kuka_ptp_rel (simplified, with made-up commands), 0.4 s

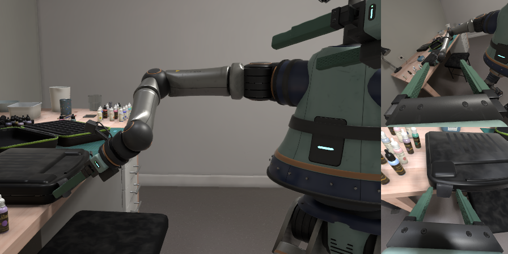R joints 87 64 -108 105 -149 88 113, 498 -479 33, 40 -70 -60, -86 -50 1, 59. L joints 70 33 -30 82 -49 89 -65, 439 82 351, -24 -95 -21, -90 30 -32, 80. Torso joints 264. Camera 948 333 340, -73 -66 -17, -68 74 1

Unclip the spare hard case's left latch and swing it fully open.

R: PTP_REL {A1 -2.77, A2 -3.05, A3 -3.31, A4 -0.25, A5 -9.78, A6 4.60, A7 6.21}
L: PTP_REL {A1 -0.31, A2 0.08, A3 0.02, A4 0.15, A5 -0.03, A6 -0.05, A7 -0.19}
SET_torso({t1 1.9})
